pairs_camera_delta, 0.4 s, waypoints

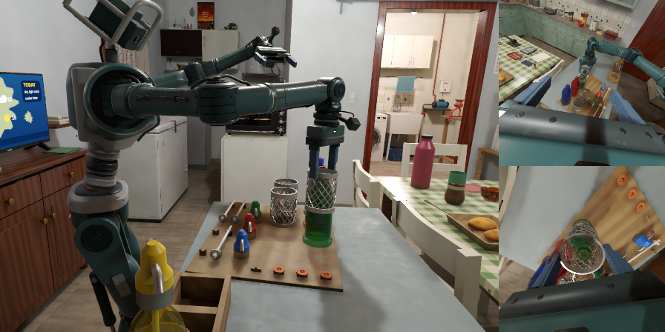R 193 13 888, -3 97 23, -69 15 -71, 77. L 109 -373 1230, 29 57 -77, -95 5 -32, 110. Base. Camera 421, 2 -97 -23

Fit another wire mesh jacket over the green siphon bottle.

R: position x=-2 y=+64 z=+15 rotation rx=+0.2 ry=+0.1 rz=+0.0 grip=-8 | L: position x=+1 y=+1 z=-1 rotation rx=+0.0 ry=+0.0 rz=+0.1 | base forward=+0 left=+0 turn_left=+0.0
